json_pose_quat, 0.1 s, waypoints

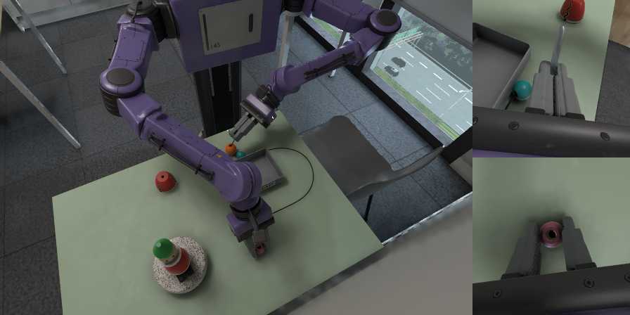R 725 -155 22, 49 6 -87, 14 -99 1, 28. L 422 -101 78, 30 -84 -45, -94 -34 1, 6. Base. Camera 845 -249 672, -50 17 -85, 35 94 -2
{"right": {"position": [0.725, -0.155, 0.022], "rotation": [0.014, -0.965, -0.067, -0.252], "gripper": 0.028}, "left": {"position": [0.422, -0.101, 0.078], "rotation": [0.303, 0.698, -0.489, 0.427], "gripper": 0.006}, "base": [0.000, 0.000, 0.000]}

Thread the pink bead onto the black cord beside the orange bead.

{"right": {"position": [0.725, -0.154, 0.022], "rotation": [0.014, -0.965, -0.067, -0.253], "gripper": 0.019}, "left": {"position": [0.422, -0.101, 0.077], "rotation": [0.300, 0.698, -0.491, 0.426], "gripper": 0.000}, "base": [0.000, 0.000, 0.001]}
